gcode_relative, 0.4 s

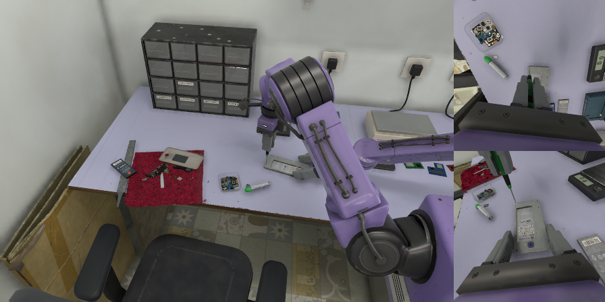R 487 330 20, 18 81 -56, 98 -22 0, 68. L 484 442 101, -1 0 -100, 94 -35 -1, 13. Camera -282 448 756, 73 12 -67, 16 -99 0

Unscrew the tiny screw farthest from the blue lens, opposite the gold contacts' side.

T1 G91 G1 X0.0 Y0.0 Z0.0 A0.0 B0.0 C0.0 S59.2
T2 G91 G1 X0.5 Y0.3 Z-2.0 A0.2 B-0.3 C-32.3 S0.1
